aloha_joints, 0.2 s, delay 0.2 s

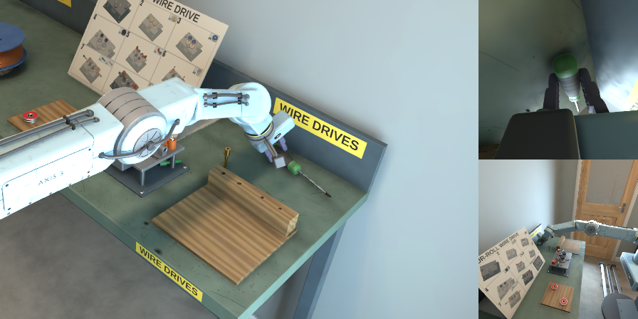R joints 5 81 8 28 -35 47 -77, 882 -68 12, 50 -17 -85, 81 -25 53, 29. Torso joints 520. Base. Camera -4 -545 707, 68 44 -59, 62 -78 14
[0.082, 1.419, 0.144, 0.496, -0.618, 0.825, -1.349, 0.41, 0.520, 0.000, 0.000, 0.000]

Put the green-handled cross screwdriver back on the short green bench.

[0.081, 1.432, 0.144, 0.476, -0.618, 0.831, -1.355, 0.00, 0.520, 0.000, 0.000, 0.000]
